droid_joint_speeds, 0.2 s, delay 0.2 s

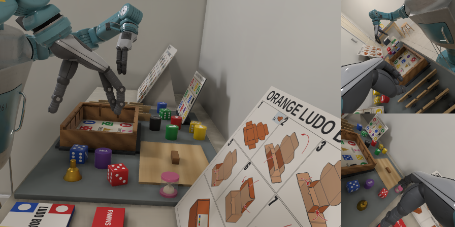R joints 104 84 -50 128 96 -85 26, 455 -321 185, 0 0 -100, 94 34 0, 96, tips 15 -12 123, 21 106 124, 4 106 125. L joints 115 59 -69 102 125 -87 -39, 484 219 185, 1 0 -100, 1 100 0, 13, tips 15 -33 125, 21 -61 126, 4 -61 125. Torso joints 129. Base. Camera 557 -915 347, 10 96 -26, 99 -8 10

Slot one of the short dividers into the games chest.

[-0.01, 0.01, 0.00, 0.00, 0.00, 0.01, -0.01, 0.00, 0.000, 0.000, 0.000, 0.000, 0.000, 0.000, 0.000, 0.000, 0.000, -0.38, 0.16, -0.08, 0.23, -0.21, 0.30, -0.11, 0.87, 0.000, 0.000, 0.000, 0.000, 0.000, 0.000, 0.000, 0.000, 0.000, 0.000, 0.000, 0.000, 0.00]
